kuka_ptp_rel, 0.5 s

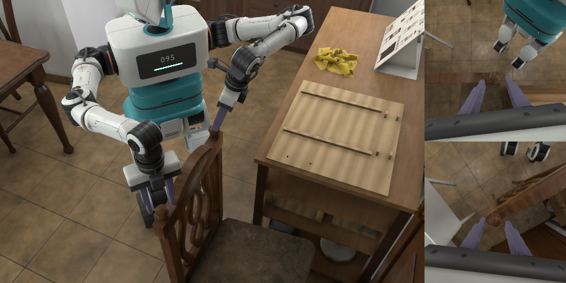R joints 102 15 -82 43 -90 106 -154, 610 -177 1029, 0 0 -100, -5 100 0, 52. L joints 119 35 -100 100 131 -86 113, 385 85 1040, -20 -24 -95, -77 64 0, 53. Torso joints 313. Base. Camera 1206 -239 1880, -64 24 -73, 37 93 -3

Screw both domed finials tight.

R: PTP_REL {A1 -0.01, A2 -0.23, A3 -0.03, A4 -0.45, A5 0.02, A6 0.08, A7 -0.46}
L: PTP_REL {A1 5.90, A2 -7.57, A3 -2.00, A4 6.67, A5 -7.98, A6 0.67, A7 11.10}
L: GRIP(51.6)
